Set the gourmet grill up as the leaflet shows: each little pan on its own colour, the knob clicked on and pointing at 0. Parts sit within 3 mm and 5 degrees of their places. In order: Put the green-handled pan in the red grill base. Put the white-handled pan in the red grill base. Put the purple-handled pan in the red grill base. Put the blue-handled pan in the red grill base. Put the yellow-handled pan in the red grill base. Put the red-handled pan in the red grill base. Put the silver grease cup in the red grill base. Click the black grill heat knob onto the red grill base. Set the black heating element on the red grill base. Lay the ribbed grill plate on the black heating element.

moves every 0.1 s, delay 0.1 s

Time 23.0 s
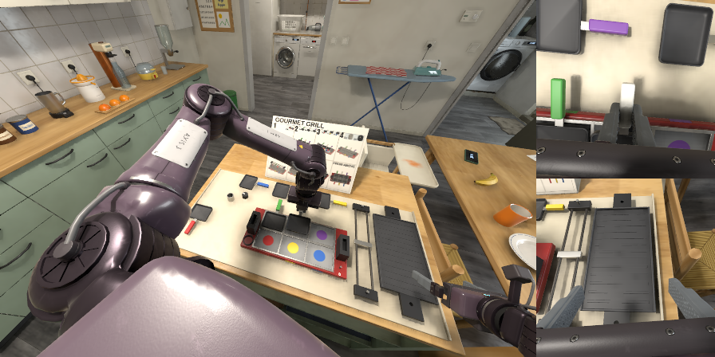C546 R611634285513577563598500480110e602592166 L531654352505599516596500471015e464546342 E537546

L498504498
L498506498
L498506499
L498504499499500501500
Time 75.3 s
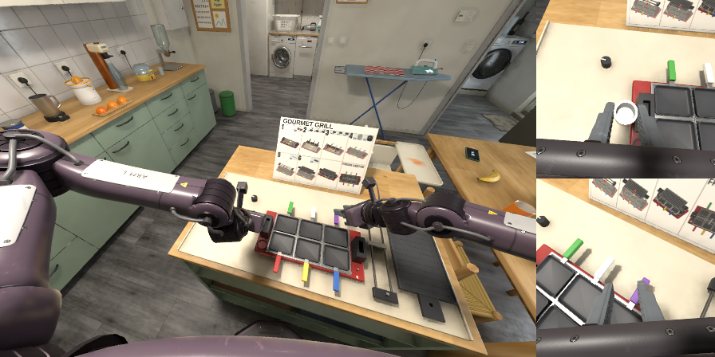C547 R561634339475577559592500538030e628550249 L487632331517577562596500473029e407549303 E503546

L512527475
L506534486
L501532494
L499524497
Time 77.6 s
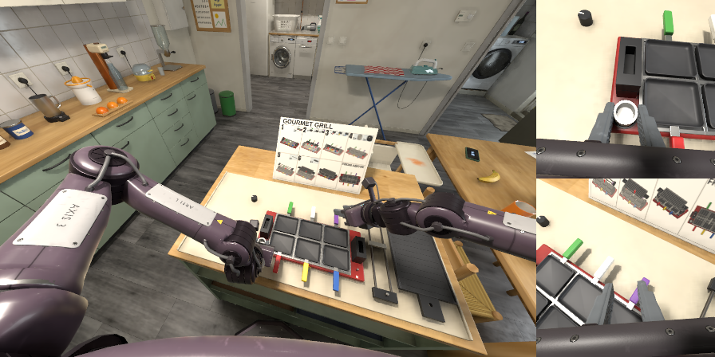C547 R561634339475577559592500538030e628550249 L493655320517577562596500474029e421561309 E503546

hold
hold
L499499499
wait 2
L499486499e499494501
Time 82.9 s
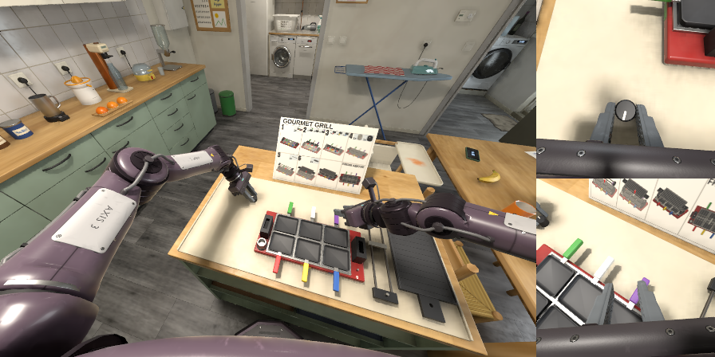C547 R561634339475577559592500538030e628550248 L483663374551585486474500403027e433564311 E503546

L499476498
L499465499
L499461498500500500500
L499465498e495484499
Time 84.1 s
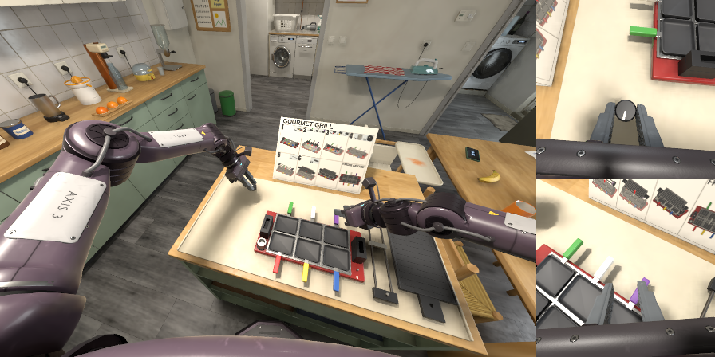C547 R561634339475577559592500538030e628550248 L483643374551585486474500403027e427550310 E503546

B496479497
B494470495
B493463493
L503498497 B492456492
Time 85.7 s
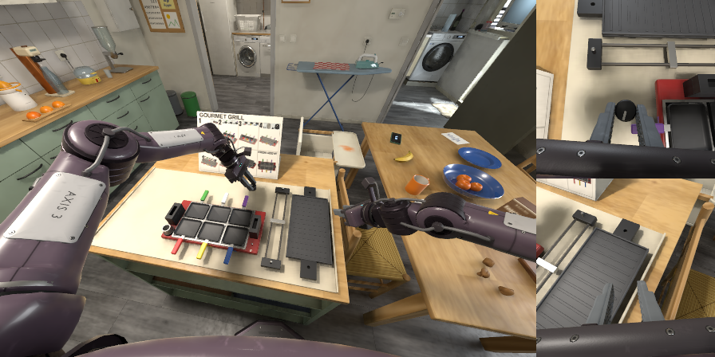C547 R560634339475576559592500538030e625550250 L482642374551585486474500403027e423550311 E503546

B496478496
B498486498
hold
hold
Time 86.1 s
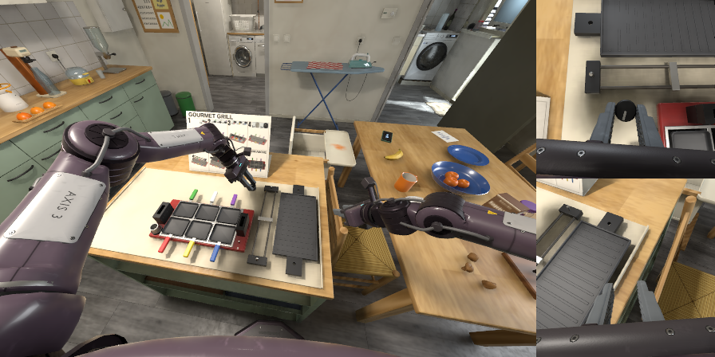C547 R560634339475577559592500538030e626549249 L482643374551585486474500403027e425550310 E503546

hold
hold
hold
hold
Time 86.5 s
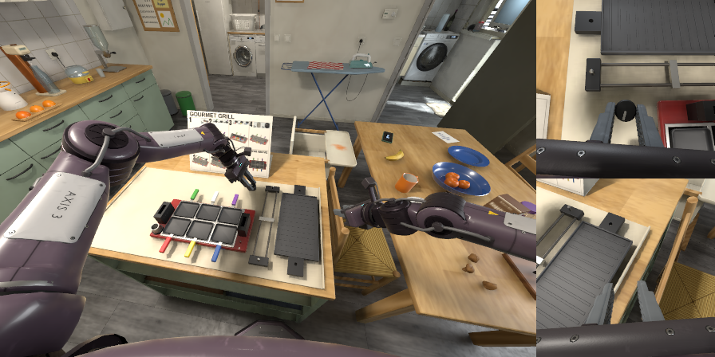C547 R561634339476577559592500538030e628550248 L483643373552585486474500403027e427550310 E503546

R500499499 L499499491500492500500
L496499483500483500500
L494497476500476500500
L495495471500472499500
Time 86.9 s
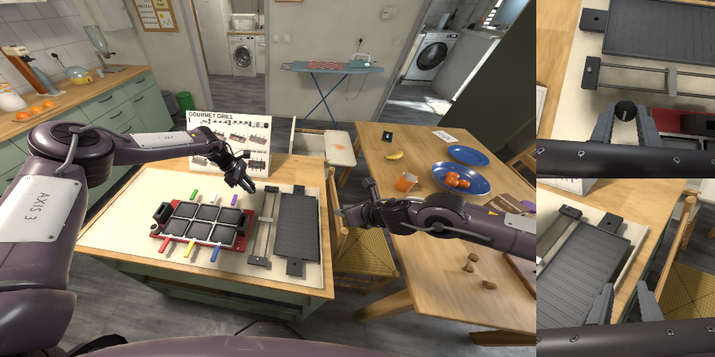C547 R561634339475577559592500538030e627550248 L482643369553585495492500400027e417549307 E503546

R499499498 L496495469500471499500
L496496469500470500500
L496497470500470500500
L496497470500470500500
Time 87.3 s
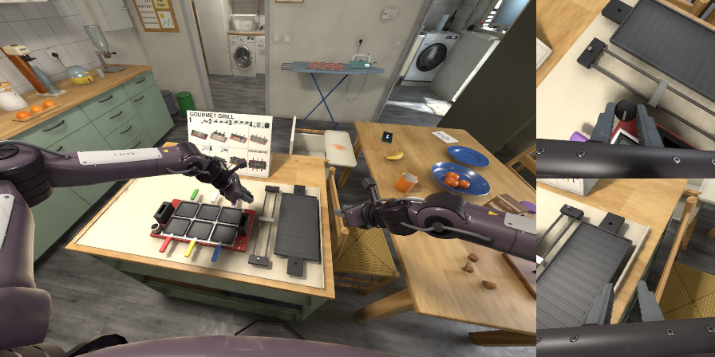C547 R561634339475577559592500538030e628550249 L481641356550585520537500407027e397550297 E503546

L495496470500470500500e486500487
L494496469500470500500
L493497469500470500500
L493497468500469500500
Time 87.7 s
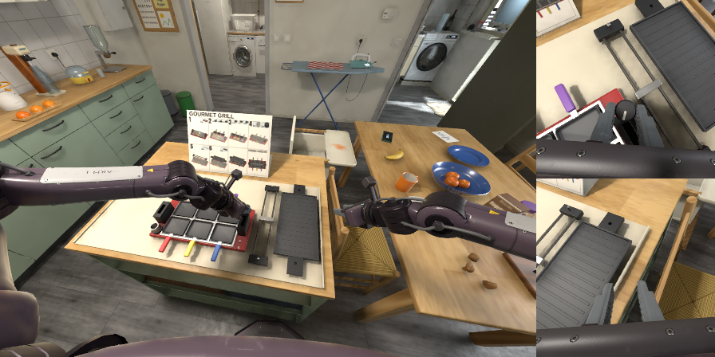C547 R561634339475577559592500538030e628550249 L478639343536584540575500433027e389550290 E503546

L493498468499469501500
L493498470499469501500
L493500475500470501500
L494502481500472501500e544499532
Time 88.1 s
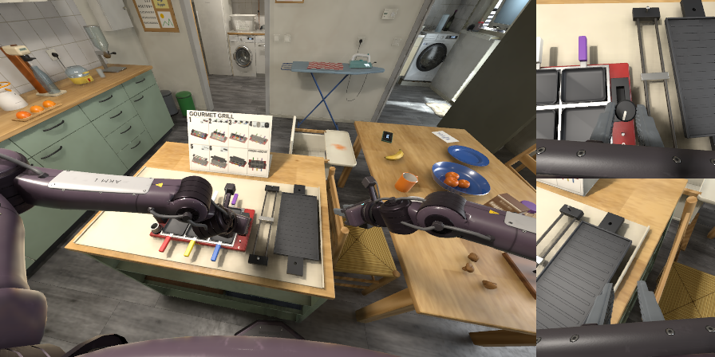C547 R561634339475577559592500538030e628550249 L475638329514585551597499475027e393551294 E503546

L496511481500480501500e543497527
L496522480501489501500e534502519
L496528486501495500500e519510510
Re499499503 L497526494500498500500e507514503
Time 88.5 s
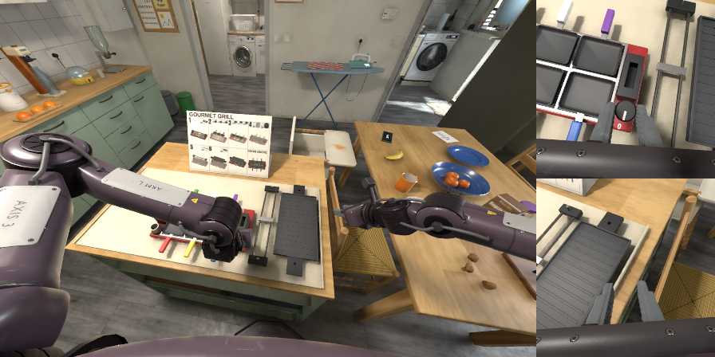C547 R561634339475577559593500538030e627549249 L473645321500584554600500500027e409551305 E503546

L498516498e501510501
Le500503499
hold
hold
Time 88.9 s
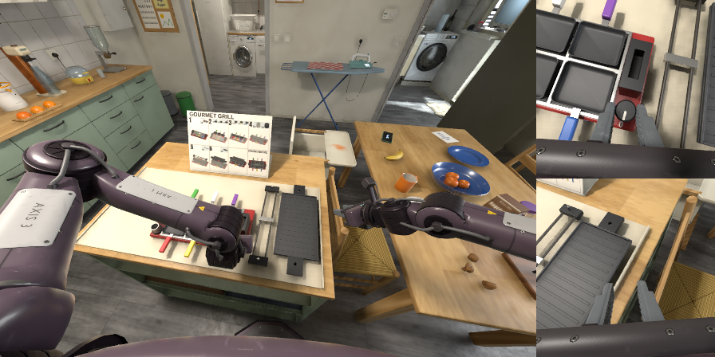C547 R561634339476577559592500538030e628549249 L473651321500584554600500501027e412556306 E503546

hold
hold
L499500499
L500500500
hold
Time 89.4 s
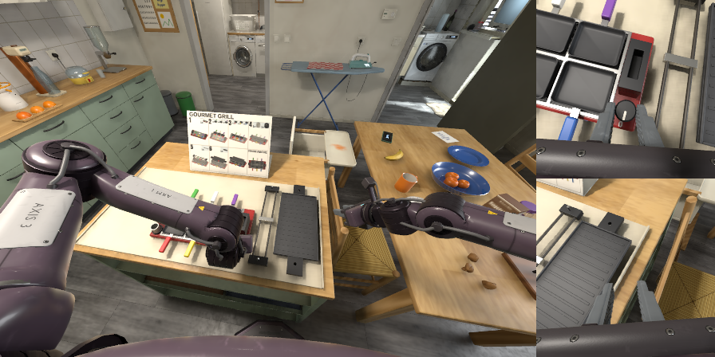C547 R561634339475577559592500538030e628549249 L473651321499584554600500501027e412556306 E503546

hold
hold
L498505499500499500500
L496511499500498500500
L497512499
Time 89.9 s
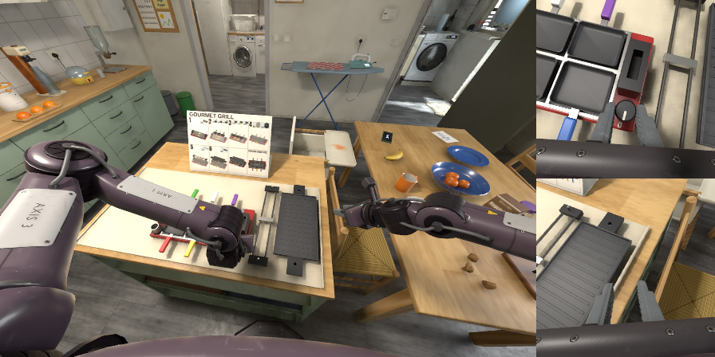C547 R561634339475577559592500538030e628550249 L473652321499584553600500501027e412556306 E503546

L499511500
L499510499
L499509499
L499509499
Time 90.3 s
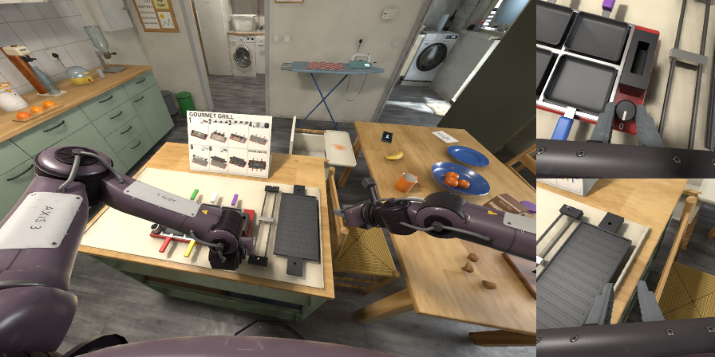C546 R561634339475577559592500538030e628550249 L473657322499584554600500502027e412559306 E503546

hold
hold
hold
hold
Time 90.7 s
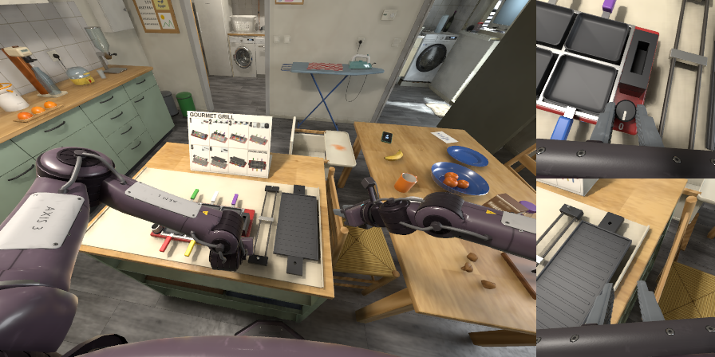C546 R561634340475577559593500538030e628549251 L473657322499583555600500503027e412560307 E503546

hold
L499504499499500500500
L499500499500500500500
L499498499
L499497499
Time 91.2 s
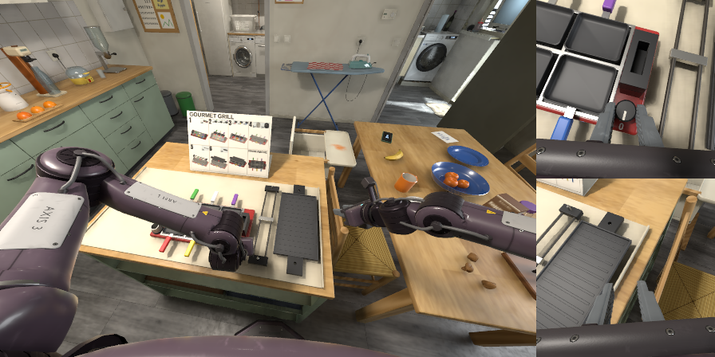C546 R561634340475577559592500538030e628549250 L473656322499583555600500503027e412560306 E503546

L499496499
hold
hold
L499498499500500500510
L499499499500500500504
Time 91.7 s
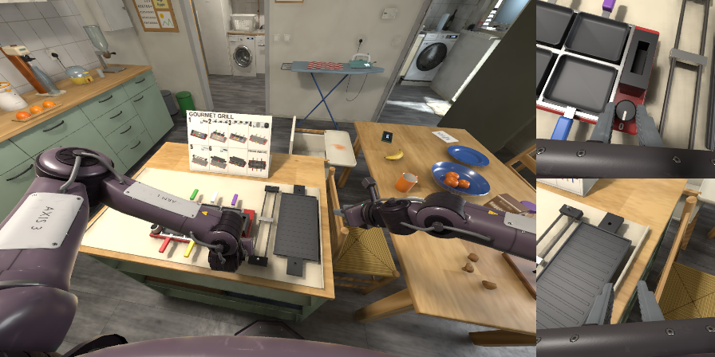C547 R561634339475577559592500538030e628549249 L473656321499584555600500503027e412560305 E503546

hold
hold
hold
hold
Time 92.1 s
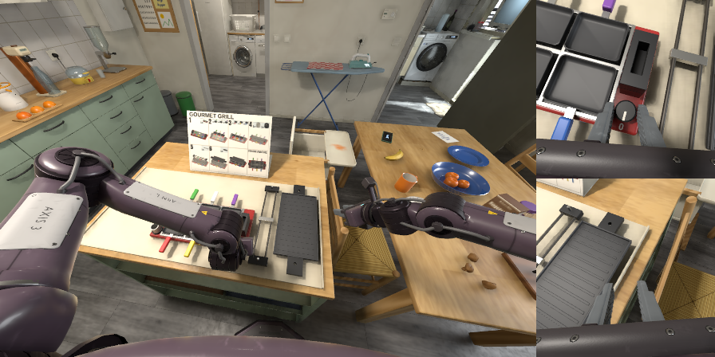C547 R561634339475577559592500538030e628550249 L473656322499584555600500503031e412560306 E503546

hold
hold
L499500498
L499501498
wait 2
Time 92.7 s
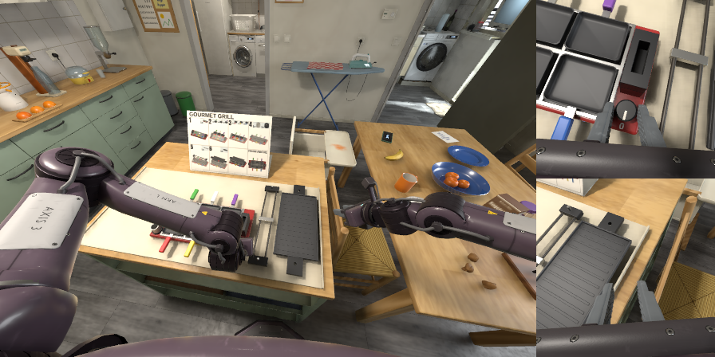C547 R561634339475577559592500538030e628550249 L473657321499584555600500503030e412560306 E503546

hold
R490502490499503500540e499503505 L499486499
R481506479498507499540e498507510 L500473500500500500514
R474509470497510498540e496509519 L503468505500503500500
R468510466497511499540e491509527 L506470510500508500500
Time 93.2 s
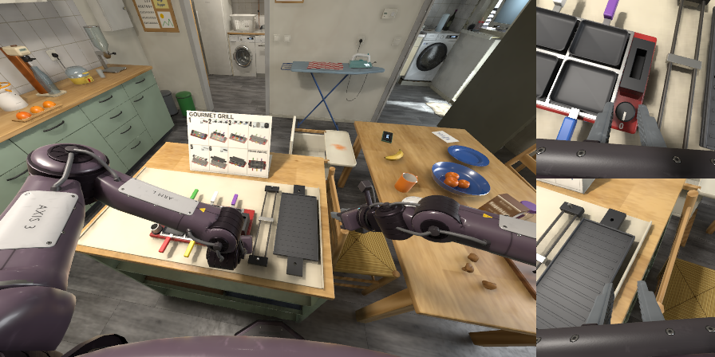C547 R557636335479578559594500533030e627551250 L473651321499584555600500503031e411557305 E503546

R466511464496512499540e484507541 L507481510499517500500
R467511464496512499529e475501556 L507492508498525500500
R469510468496511499500e464500563 L507497509498526500500
R473509471497510499500 L508497509499524500500
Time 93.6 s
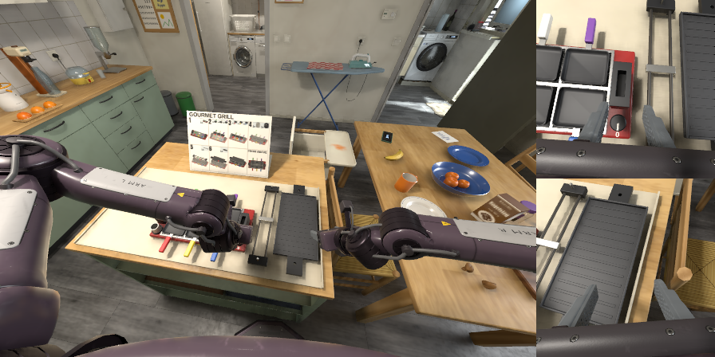C546 R543640320490581558599501516080e620553268 L476642326511585552598500478044e400550300 E503546

R476509473497510499500 L509498509500522500500
R480508475497509499500 L508499508499520500500
R480506478497508500500e436502544 L507499507499518500500e493496495
R481506478497508500500e425479540 L507500507499517500500e497497498
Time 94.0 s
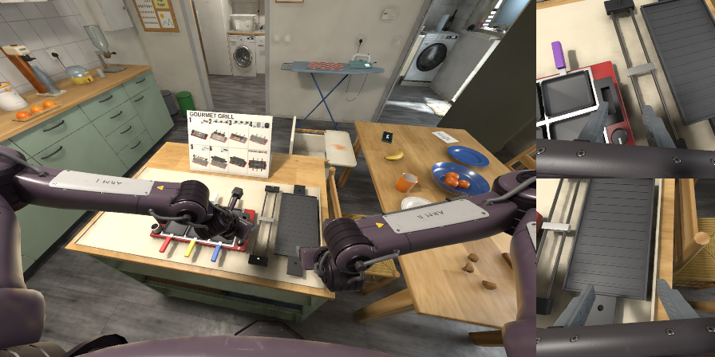C547 R533644308499584555600500502080e599559292 L480642330527586544585500447044e393549293 E503546

R481508478497509499500e413470532 L507500508499519500500e498497499
R479512476497511499500e411479520 L508499510499522500500
R481516478498510499500e426491508 L509499511499526501500
R488520488e456497501 L511499512500528502500e510496508
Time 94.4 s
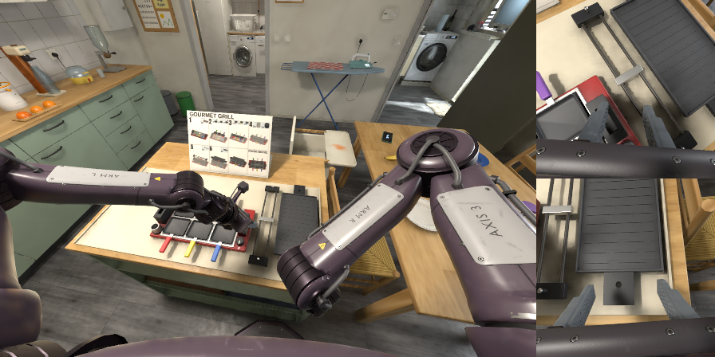C547 R524649298506586551599500489080e563550306 L484642334538587533565500424044e393547292 E503546

R496520497e480500499 L513500512500529502500e515498511
R501511500e496499499 L512501511499530502500e518495513
L510499510500530502500
L507502506500530502500
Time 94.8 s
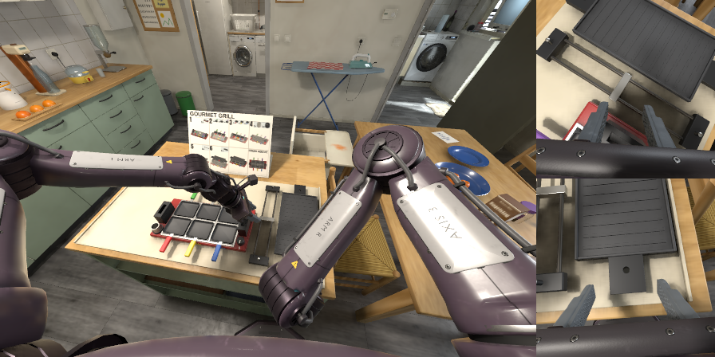C547 R521656296508586550599500484080e549550306 L488642340546588513526500403044e400544297 E503546

L506507506500527501500
L508515509500518501500
L510523509500509501500
L509525504
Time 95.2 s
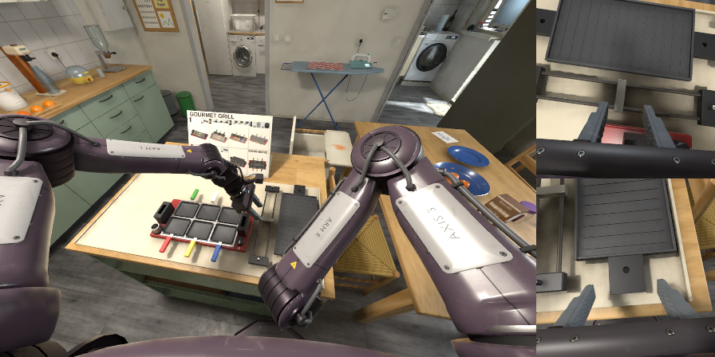C547 R520656296508586550599500484080e548550306 L491646344546589494488500401044e411544304 E503546

L506521500500501500500
L502511498
hold
hold
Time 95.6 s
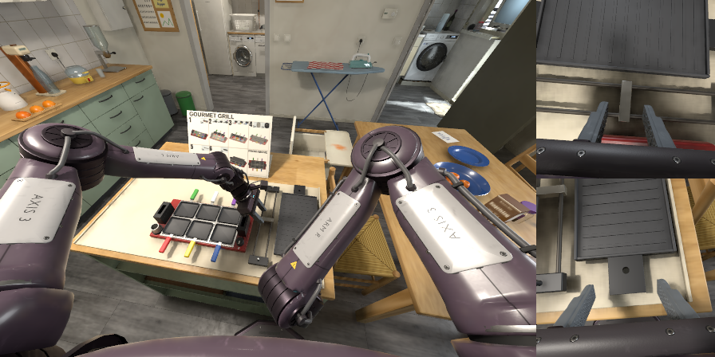C547 R520656296508586550599500484080e548550306 L494655345545589492484500401044e415549306 E503546

hold
hold
hold
L502498500
L502498500
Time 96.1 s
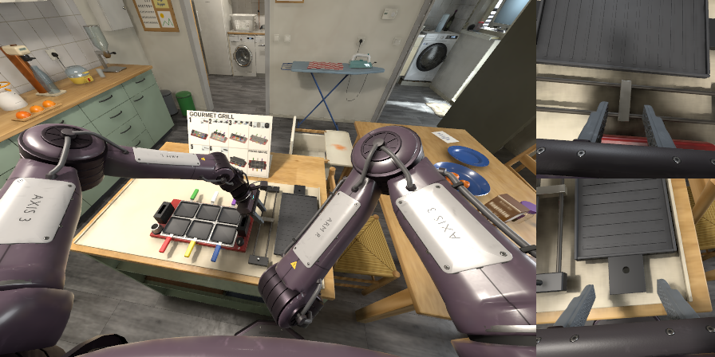C547 R520656296508586550599500484080e548550306 L494655345545589493484500401044e415549306 E503546

hold
hold
L504506498
L508513498500500500460
L509516498501500500460
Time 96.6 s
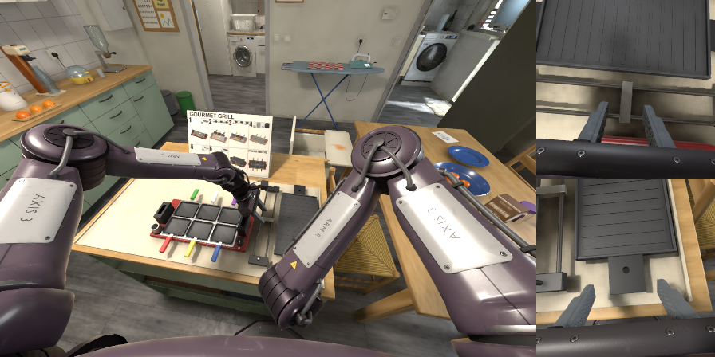C547 R520656296508586550599500484080e548550306 L495656346545589493484500401044e416550307 E503546

L508514498501500500460
L505508497
L501502498500500500463
L500499499
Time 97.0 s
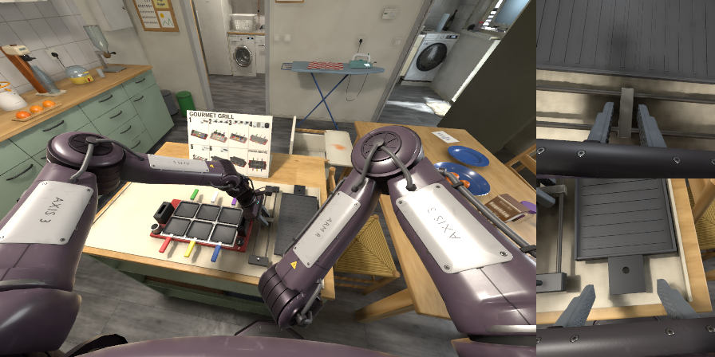C547 R520656296508586550599500484080e548550306 L498662345545589493484500401023e419554308 E503546

hold
hold
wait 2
L500485499
L499470500500499500500
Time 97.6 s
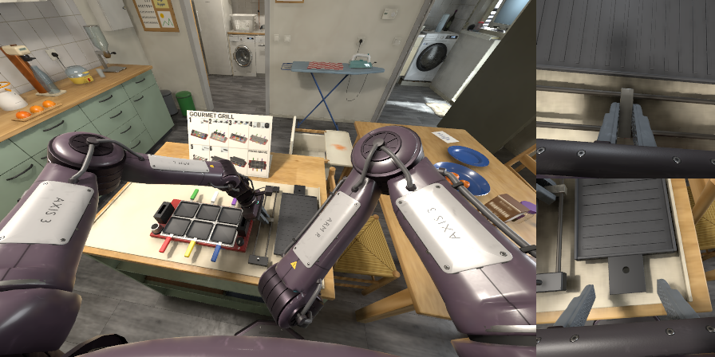C547 R520656296508586550599500484080e548550306 L498662345545589493484500401016e420554308 E503546

L493463503500495500500
L485465506500490500500
L476475511500481500500
L471485514500473500500
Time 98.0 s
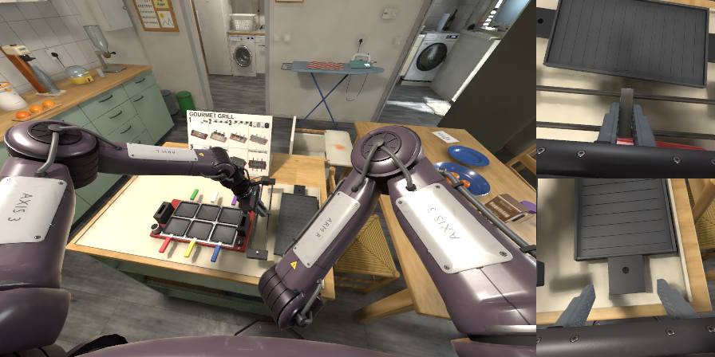C547 R520656296508586550599500484080e548550306 L494648347545589497492500400016e412546305 E503546

L466491514500469500500
L463491513500469500500
L461492508500469500500
L460492503500469500500
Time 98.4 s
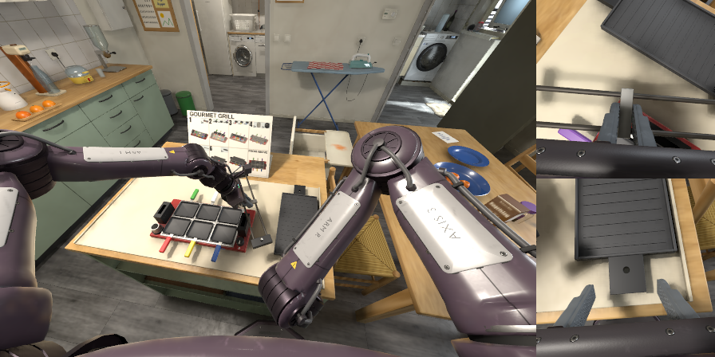C547 R520656296508586550599500484080e549550306 L479643353542589517537500407016e399546297 E503546

L459491497500470500500
L457492492500470500500
L455492486500469500500
L455492481500469500500
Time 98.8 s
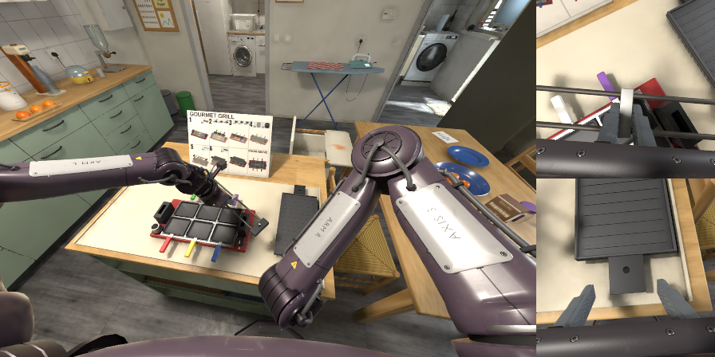C547 R520656296508586550599500484080e549550306 L460640353529589535577500436016e386548285 E503546

L460493480500470501500e484499476
L466496481499472501500
L474503485499482501500
L482508489500493500500
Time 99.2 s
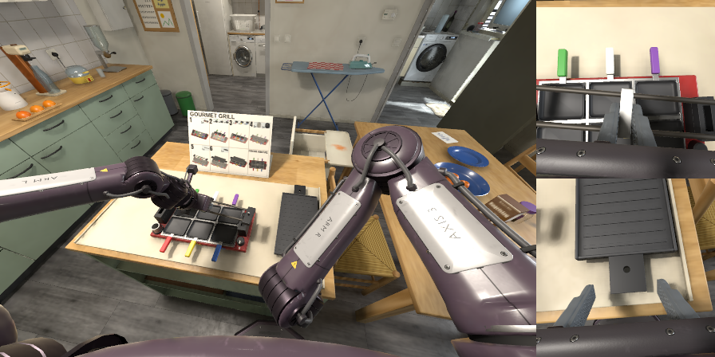C547 R521656296508586550599500484080e549550306 L442638345510589544598500478016e378548274 E503546

L491506494500498500500
L498501497
hold
hold
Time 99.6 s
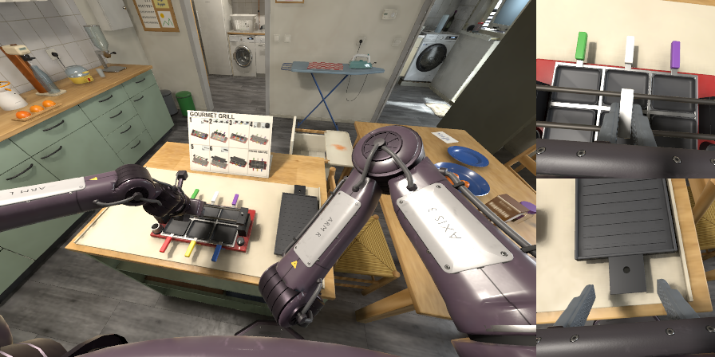C547 R521656296508586550599500484080e549550306 L436640343507589545599500485016e376550270 E503546

hold
hold
L500504500501500500500
L500509501
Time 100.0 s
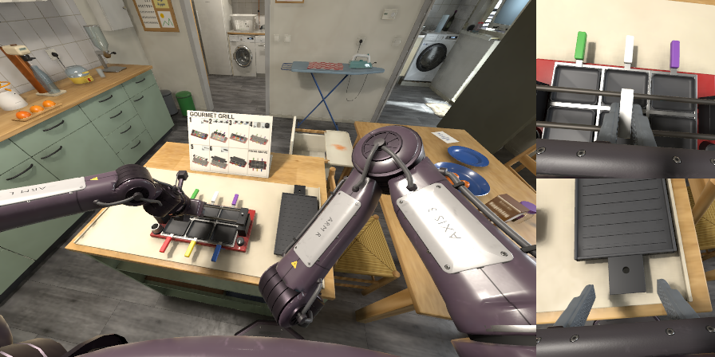C547 R520656296508586550599500484080e549550306 L436640342507589545599500484016e376550270 E503546

L501510500
L501508499
L501507499
L501507498
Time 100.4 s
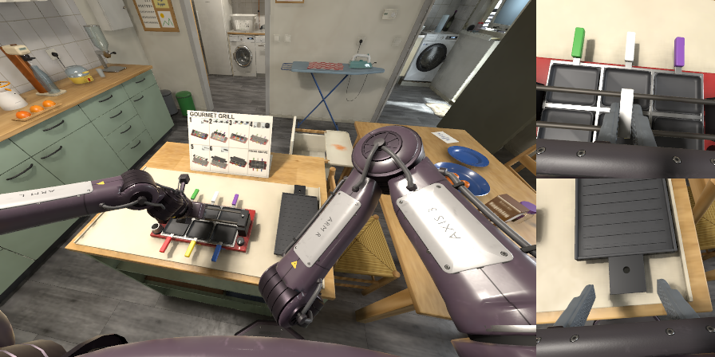C547 R520656296508586550599500484080e549550306 L436645343507589545599500485016e376551271 E503546

hold
L501500499
hold
hold
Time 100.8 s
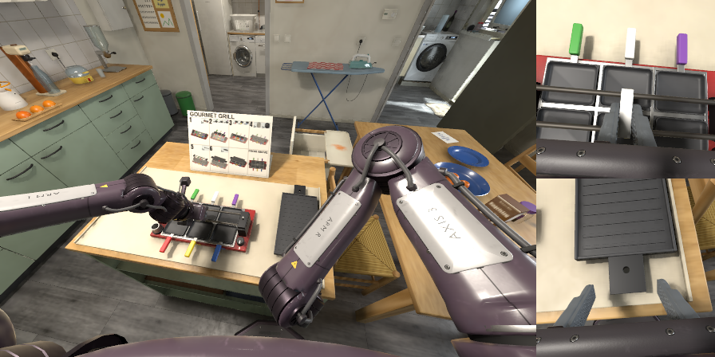C547 R520656296508586550599500484080e549550306 L436647343507589545599500485016e377552271 E503546

L501499499500500500519
hold
hold
hold
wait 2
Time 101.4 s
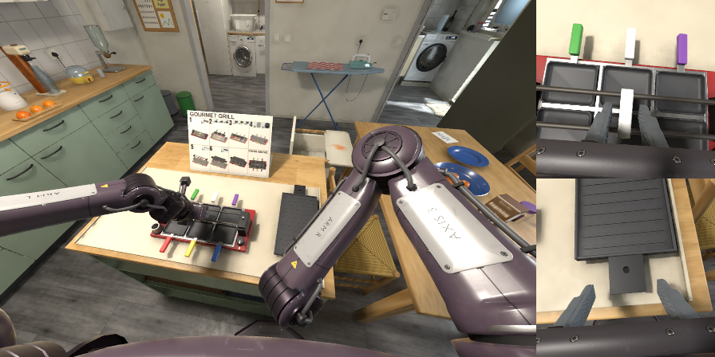C547 R520656296508586550599500484080e549550306 L436647343507589545599500485035e377552271 E503546

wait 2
L504487500
L509476502501500500540
L524480507502500500540
L540491511503500500540e523491536
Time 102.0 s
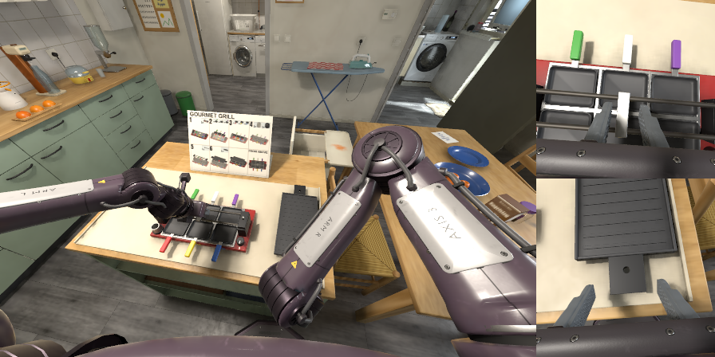C547 R521656296508586550599500484080e549550306 L438642344507589546599500485035e377551271 E503546

L547499515504500500540e531494544
L549503516505500500540e535498542
L549505515505500499534
L549504515504500499500
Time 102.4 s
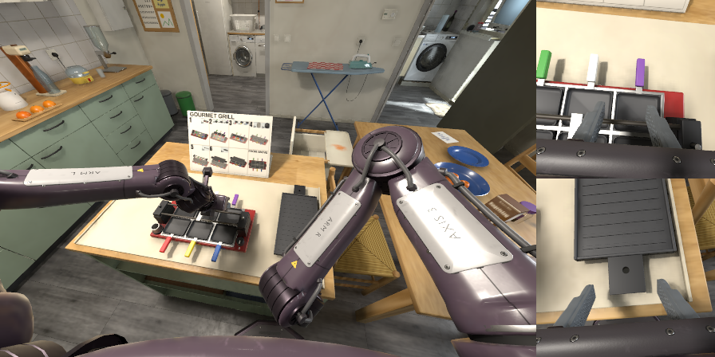C547 R520656296508586550599500484080e549550306 L457641350507586551599501485060e389548289 E503546

L549504514504500499500
L549503515505500499500
L549504515505500499500
L550504515504501499500e545508521
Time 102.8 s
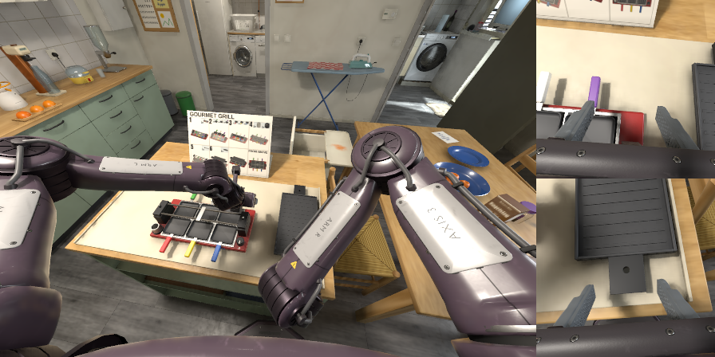C547 R520656296508586550599500484080e548550306 L478643358508582556599500485080e407552303 E503546

L549504515504501500500
L548504515505500500500
L548504514505500499500
L548504515504500499500
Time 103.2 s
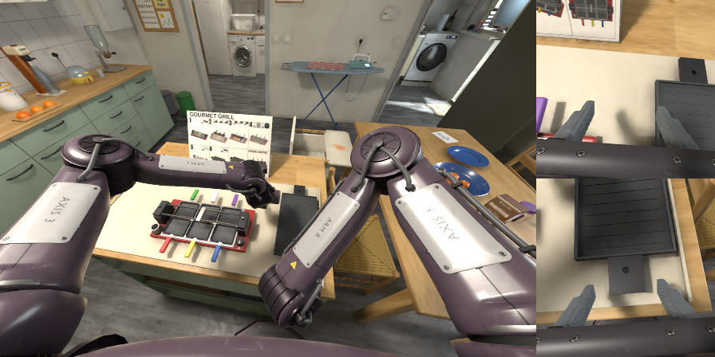C547 R520656296508586550599500484080e548550306 L500646365509579561599501484080e427556310 E503546

L548504515504500499500
L548505515505500499500
L544507516505500499500
L538510515504501499500
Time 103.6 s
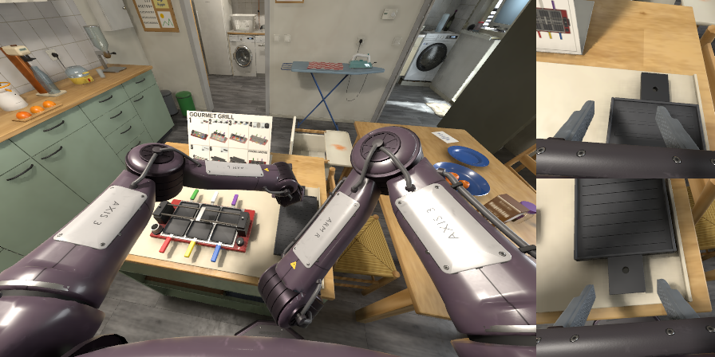C547 R520656296508586550599500484080e548550306 L522649372510574566599500485080e447563311 E503546

L524514514503501500500
L511516511
L503510506
hold
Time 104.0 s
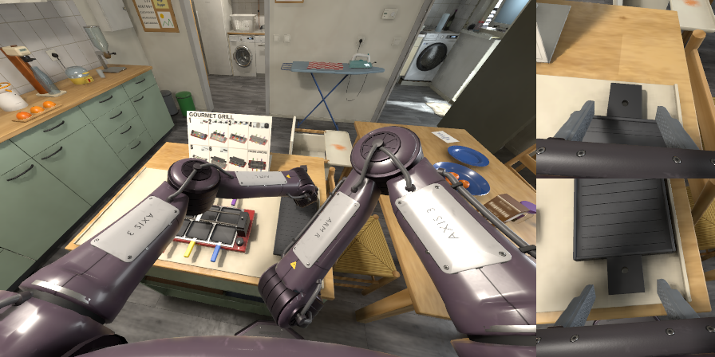C547 R520656296508586550599500484080e547550306 L534655379511572569599501484080e462569308 E503546

hold
hold
hold
hold
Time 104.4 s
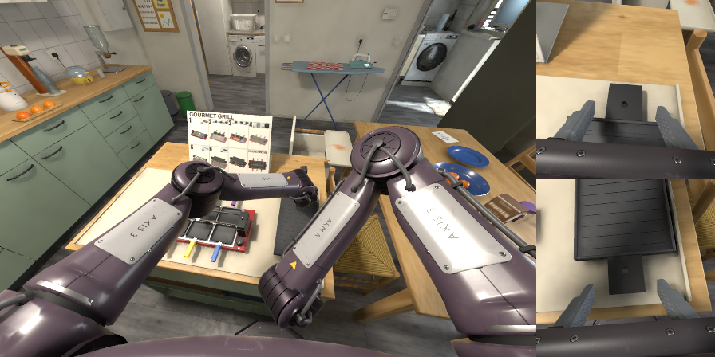C547 R520656296508586550599500484080e548550306 L534656379511572569599501484080e462570308 E503546

L498500499
L497500499
hold
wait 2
R500505501499500500500e501496500 L500504503
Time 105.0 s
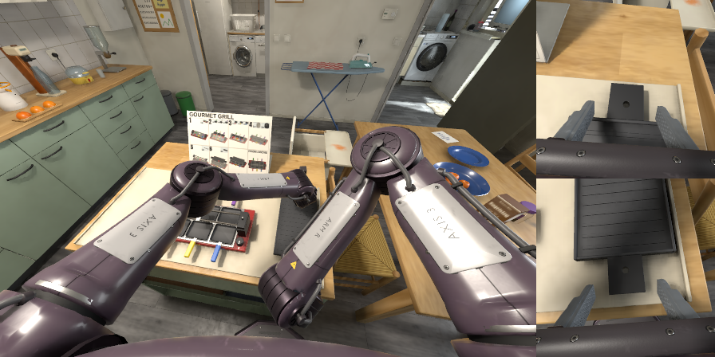C547 R520656296508586550599500484080e548550306 L533656379511572569599501484080e462570308 E503546

R501511505499500500460e498491499 L501508507500499499460
R502513507500500500460e499497500 L502509508500499499460
R501511506500500500460 L501507508500500500460
R500506502 L501504503
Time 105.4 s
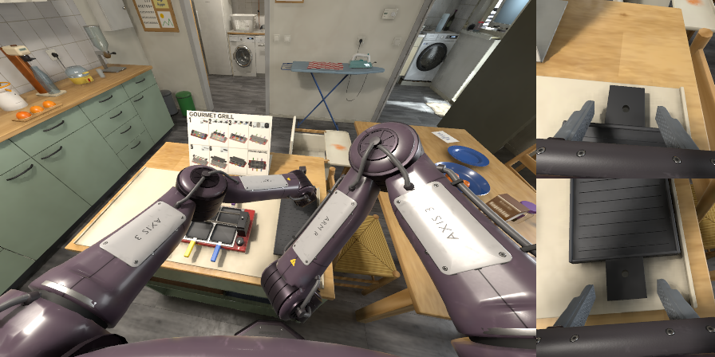C547 R521660298508587549599500484080e546549306 L534659382511572569599500485080e465572306 E503546

L499500500500500500460
R500499498 L499499499500500499460
L499499499500500499490
R499500499 L499499499500500499490
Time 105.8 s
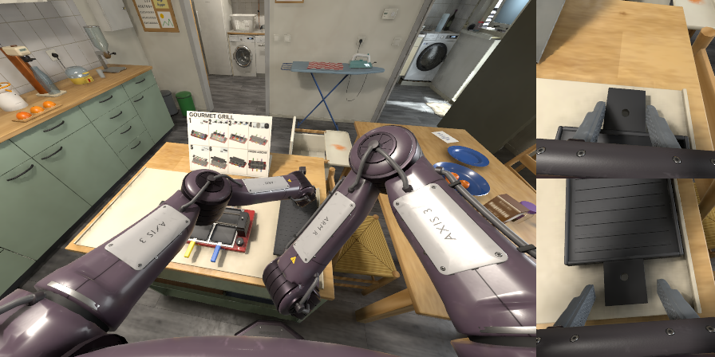C547 R521662299508587549599500484080e547550306 L534661383511572569599500485052e466574306 E503546

R499500499500500500460 L499499499500500499490
R499499499500500500460
R499499499500500500490
R499499499500500500490
R499499499500500500490
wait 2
